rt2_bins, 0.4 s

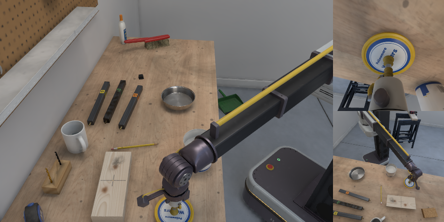R 71 989 11, 0 0 -100, 100 -8 0, 0. Camera -246 1276 746, 60 -49 -64, -63 -78 0

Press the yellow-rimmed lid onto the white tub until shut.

0 128 128 126 128 128 128 255
